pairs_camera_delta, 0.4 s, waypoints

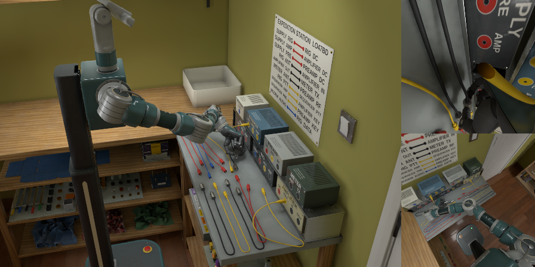R 160 103 1793, 1 93 -37, 99 4 12, 5, tips 18 32 107, 22 59 109, 7 44 63, -9 41 57, -21 41 51. Base. Camera 1031, -1 -86 -51

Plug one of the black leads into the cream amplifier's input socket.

position x=+12 y=+18 z=-46 rotation rx=+0.0 ry=-2.5 rz=-1.4 grip=-5 thumb thumb_x=+1 thumb_y=+6 thumb_z=-3 index index_x=-3 index_y=-8 index_z=-4 middle middle_x=+0 middle_y=+1 middle_z=+0 ring ring_x=-1 ring_y=+2 ring_z=-1 little little_x=+0 little_y=+1 little_z=-1 | base forward=+0 left=+0 turn_left=+0.0
